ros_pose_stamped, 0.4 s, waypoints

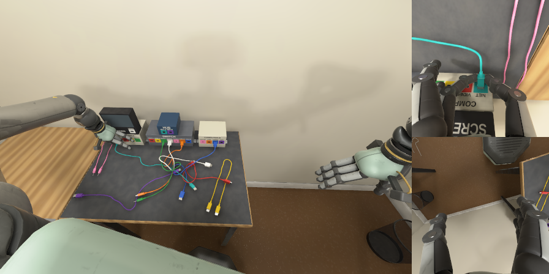R 424 -330 276, 0 0 -100, 0 100 0, 126, tips 0 -75 145, 23 74 147, 0 74 147, -23 74 147. L 523 621 53, 22 1 -98, -15 99 -2, 9, tips 0 15 144, 23 -78 145, 0 -11 146, -23 -78 145. Base. Camera 129 21 699, 64 17 -75, 25 -97 0
right_pose: {position: {x: 0.4236, y: -0.3296, z: 0.2759}, orientation: {x: 0.000, y: -1.000, z: 0.001, w: 0.000}}
right_gripper: {position: 0.1261}
right_thumb: {thumb_x: 0.0000, thumb_y: -0.0753, thumb_z: 0.1451}
right_index: {index_x: 0.0230, index_y: 0.0737, index_z: 0.1467}
right_middle: {middle_x: 0.0000, middle_y: 0.0737, middle_z: 0.1467}
right_ring: {ring_x: -0.0230, ring_y: 0.0737, ring_z: 0.1467}
left_pose: {position: {x: 0.5229, y: 0.6209, z: 0.0532}, orientation: {x: -0.077, y: 0.991, z: -0.002, w: 0.111}}
left_gripper: {position: 0.0086}
left_thumb: {thumb_x: 0.0000, thumb_y: 0.0152, thumb_z: 0.1440}
left_index: {index_x: 0.0230, index_y: -0.0783, index_z: 0.1451}
left_middle: {middle_x: 0.0000, middle_y: -0.0111, middle_z: 0.1457}
left_ring: {ring_x: -0.0230, ring_y: -0.0778, ring_z: 0.1448}
base: {forward: 0.0000, left: 0.0000, turn_left: 0.000}

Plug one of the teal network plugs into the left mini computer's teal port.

right_pose: {position: {x: 0.4235, y: -0.3294, z: 0.2760}, orientation: {x: 0.000, y: -1.000, z: 0.000, w: 0.001}}
right_index: {index_x: 0.0230, index_y: 0.0736, index_z: 0.1468}
right_middle: {middle_x: 0.0000, middle_y: 0.0736, middle_z: 0.1468}
right_ring: {ring_x: -0.0230, ring_y: 0.0736, ring_z: 0.1468}
left_pose: {position: {x: 0.5399, y: 0.6250, z: 0.0537}, orientation: {x: -0.027, y: 0.990, z: -0.005, w: 0.137}}
left_gripper: {position: 0.0000}
left_thumb: {thumb_x: 0.0000, thumb_y: -0.0158, thumb_z: 0.1260}
left_index: {index_x: 0.0230, index_y: -0.0784, index_z: 0.1451}
left_middle: {middle_x: 0.0000, middle_y: 0.0330, middle_z: 0.1127}
left_ring: {ring_x: -0.0230, ring_y: -0.0771, ring_z: 0.1448}
